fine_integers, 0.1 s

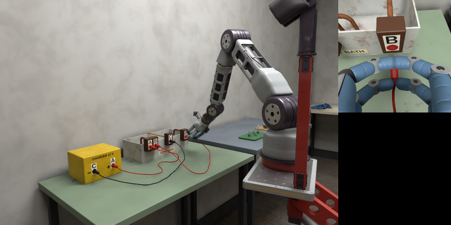R 791 -345 103, 67 -21 -71, -29 -96 0, 0, tips 18 -5 131, 18 4 132, -18 9 131, -18 -9 131. Base. Camera 127 1049 481, 50 -85 -15, -86 -50 -3
79132,-34544,10276,27751,-4114,11325,0,1842,-491,13100,1842,410,13177,-1842,902,13102,-1842,-938,13070,0,0,0

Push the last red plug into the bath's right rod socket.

79484,-34623,10376,27748,-4118,11326,0,1842,1538,11382,1842,-2677,10386,-1842,-2001,10678,-1842,1951,10658,26,-7,0
